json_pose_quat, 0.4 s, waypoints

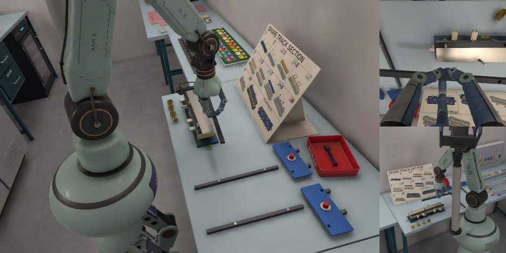R 325 103 122, 0 0 -100, 49 87 0, 7, tips 0 -4 146, 4 5 147, -20 11 146. Base. Camera 179 -620 677, 7 77 -63, 97 -20 -13
{"arm": {"position": [0.325, 0.103, 0.122], "rotation": [0.002, 0.256, 0.967, 0.000], "gripper": 0.007, "thumb": [0.000, -0.004, 0.146], "index": [0.004, 0.005, 0.147], "middle": [-0.020, 0.011, 0.146]}, "base": [0.000, 0.000, 0.000]}

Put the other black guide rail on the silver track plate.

{"arm": {"position": [0.312, 0.232, 0.124], "rotation": [0.001, 0.258, 0.966, 0.003], "gripper": 0.005, "thumb": [0.000, 0.013, 0.136], "index": [-0.017, -0.010, 0.130], "middle": [0.000, 0.000, 0.135]}}
